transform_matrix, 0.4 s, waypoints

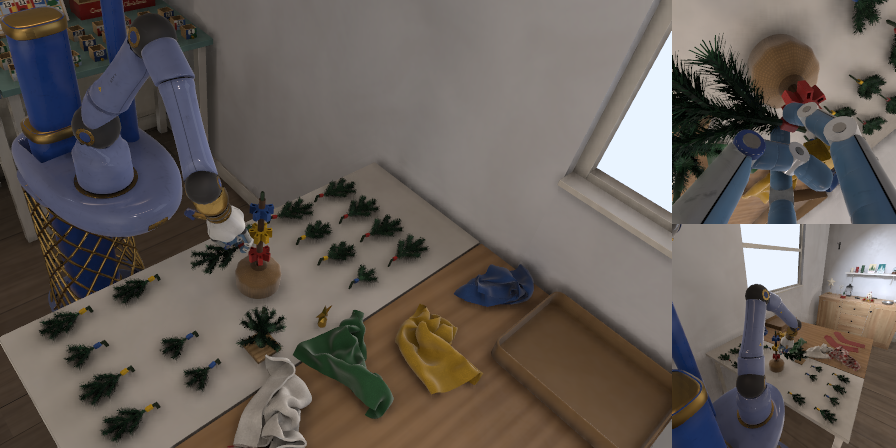R 480 98 173, 3 37 -93, 10 92 37, 16, tips 0 28 101, 10 2 148, -10 2 148. Base. Camera 1230 -559 1211, -43 59 -68, 73 67 13
matrix: -0.994 0.100 0.033 0.480 0.105 0.923 0.371 0.098 0.007 0.372 -0.928 0.173; gripper: 0.016; thumb: 0.000 0.028 0.101; index: 0.010 0.002 0.148; middle: -0.010 0.002 0.148
base: 0.000 0.000 0.000

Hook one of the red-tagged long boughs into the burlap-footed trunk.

matrix: -0.998 0.044 0.035 0.486 0.053 0.927 0.372 0.109 -0.016 0.373 -0.928 0.155; gripper: 0.014; thumb: 0.000 0.028 0.102; index: -0.009 -0.001 0.139; middle: 0.008 -0.002 0.139
